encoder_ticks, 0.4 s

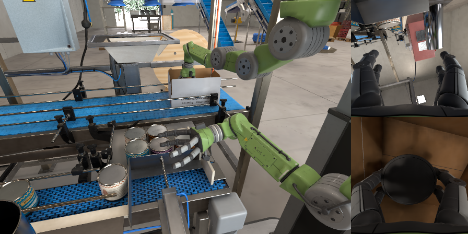R joints 76 52 24 19 146 104 -117, 231 -832 119, 2 -15 -99, -99 -14 0, 89, tips 19 -54 147, 18 51 146, -18 50 147, -18 -52 147. L joints -70 10 8 87 70 95 122, 472 -166 186, 99 13 -11, -10 97 23, 126, tips 19 74 146, 18 -74 146, -18 -74 146, -18 74 147. Torso joints 628. Camera 540 280 558, -18 -85 -50, -98 21 -1
2916,2639,2319,2266,3713,3235,715,89,19,-54,147,18,51,146,-18,50,147,-18,-52,147,1252,2161,2134,3033,2848,3131,3440,126,19,74,146,18,-74,146,-18,-74,146,-18,74,147,628

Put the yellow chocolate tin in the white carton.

2916,2646,2268,2273,3738,3181,740,74,18,-29,146,19,9,139,-17,10,140,-17,-10,141,1252,2160,2133,3034,2848,3131,3441,126,19,74,146,18,-74,146,-18,-74,146,-18,74,147,629
